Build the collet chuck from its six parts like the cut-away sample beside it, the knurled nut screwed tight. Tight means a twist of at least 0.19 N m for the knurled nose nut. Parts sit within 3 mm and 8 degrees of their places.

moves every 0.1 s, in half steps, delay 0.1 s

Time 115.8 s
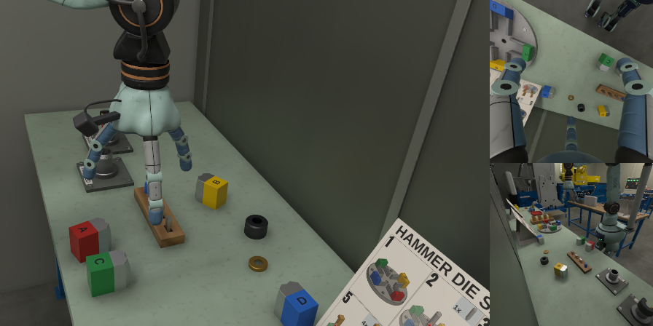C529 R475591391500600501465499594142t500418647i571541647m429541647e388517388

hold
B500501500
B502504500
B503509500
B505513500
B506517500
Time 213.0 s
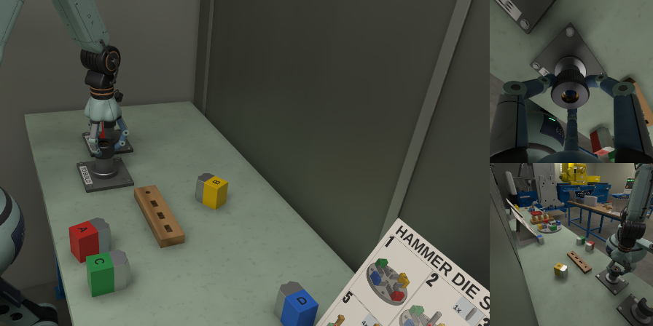C529 R420659537501600500572500431052t500465646i527517646m470520646e395525493

Rt500509497i490498497m510484495
R496500499
Ri489499497m509482495
Rm512486495
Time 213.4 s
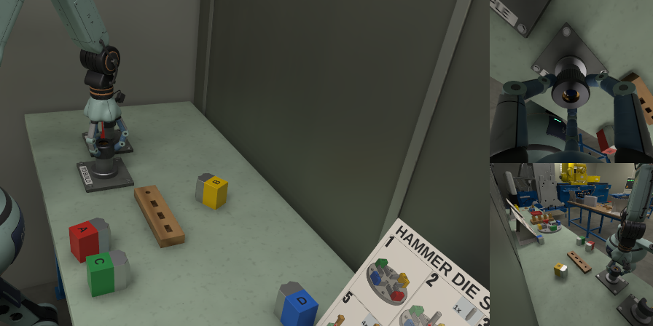C529 R419659537501600500566500425052t500466646i528516646m470519646e395525493

R498500499500502500500
R498500499500506500500
hold
R498500499499504502500i488498497m513488495
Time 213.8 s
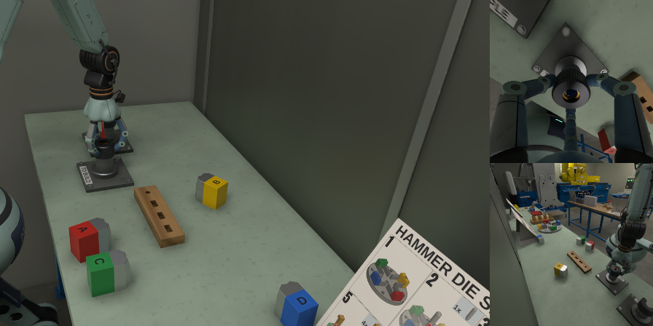C529 R419659537501600500564500423052t500466646i529517646m469516646e395525493

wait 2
Rt500505498i492499498m508492497
Rt500501500i498500500m502498500
R500498500t500498500i501501500m499501500
Rt500497500i503502500m497501500
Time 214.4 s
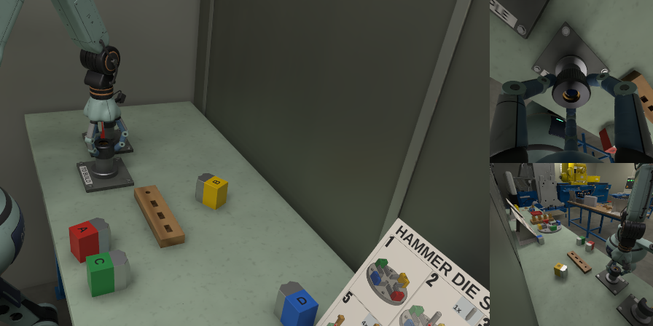C529 R419659537500600500564500423054t500465646i530517646m469517646e395525493

Rt500494500i506503500m494503500
Rt500494500i506504500m494503500
Rm496503500
hold
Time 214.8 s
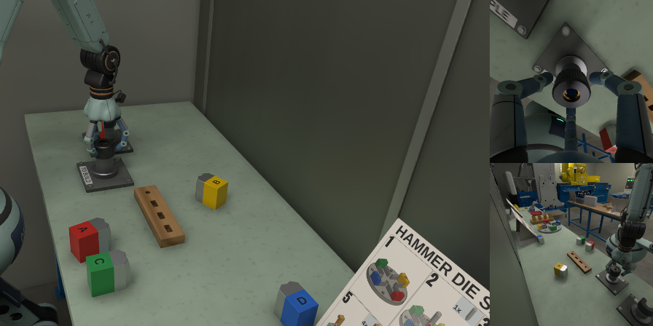C529 R419659537500600500563500423064t500460646i535520646m464520646e395525492

Rt500499501
Rt500499501
R500494500
R500476500
R500456500m500500501
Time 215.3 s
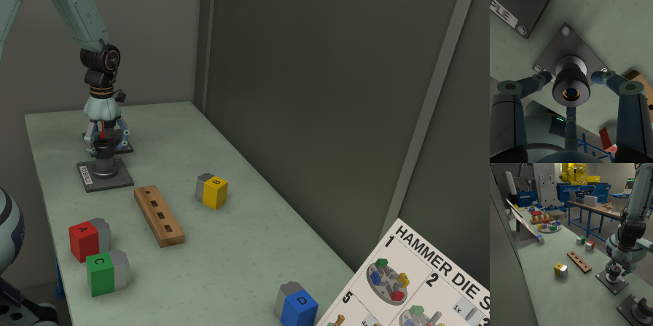C529 R419658537500600500563500423069t500457647i537522646m463521646e395525492

R498436499
R498424499
R500424500498500499500
R502438501
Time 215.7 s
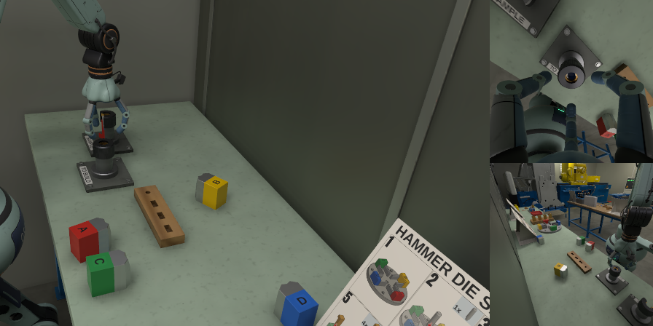C529 R419645537500600500563500423070t500457647i537522646m463521647e389520483

R502456501
R500470500
R500486500
R500496500
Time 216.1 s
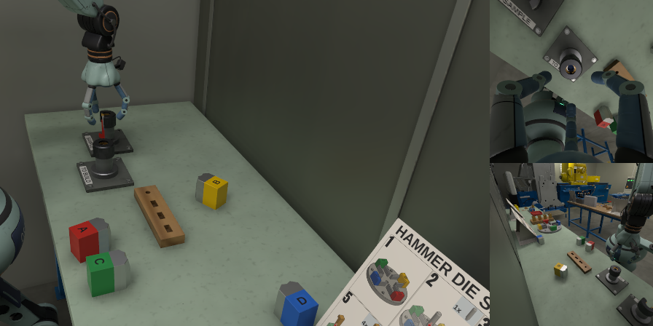C529 R419635537500600499563499423070t500457647i537522646m463521647e385518477

hold
hold
hold
hold
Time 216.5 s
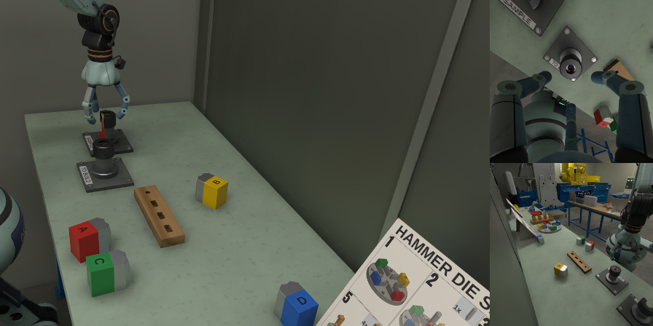C529 R419634537500600499563499423070t500457647i537522646m463521647e385518477

hold
hold
hold
hold
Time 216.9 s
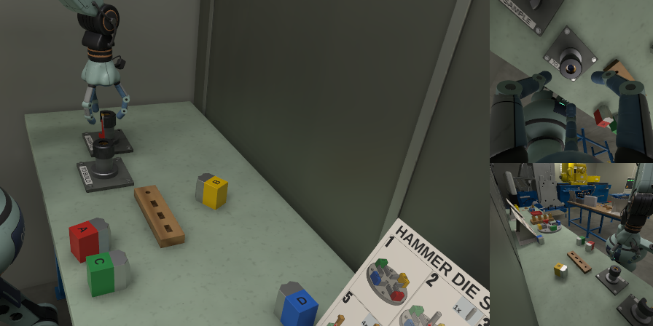C529 R419634537500600499563499423070t500457647i537522646m463521647e385518477

done
